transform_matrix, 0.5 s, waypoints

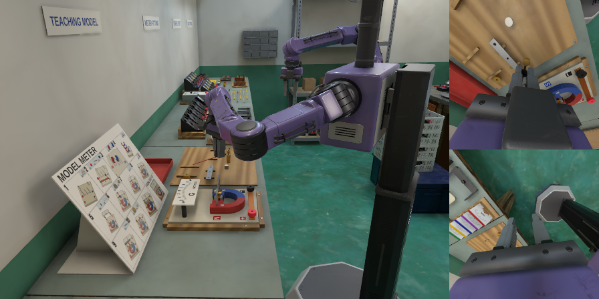R 420 -245 244, 0 0 -100, -97 -22 0, 35. L 468 277 103, 1 0 -100, -97 26 -1, 13. Base. Camera -219 1217 558, 54 -77 -35, -82 -57 -2
right matrix: 0.224 -0.975 0.002 0.420 -0.975 -0.224 0.004 -0.245 -0.004 -0.002 -1.000 0.244; gripper: 0.035
left matrix: -0.258 -0.966 0.011 0.468 -0.966 0.258 -0.002 0.277 -0.001 -0.011 -1.000 0.103; gripper: 0.013
base: 0.000 0.000 0.000

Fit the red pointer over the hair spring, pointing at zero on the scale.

right matrix: 0.224 -0.974 0.001 0.420 -0.974 -0.224 0.004 -0.245 -0.003 -0.002 -1.000 0.244
left matrix: -0.789 -0.614 0.001 0.361 -0.614 0.789 0.001 0.436 -0.001 0.000 -1.000 0.122; gripper: 0.000
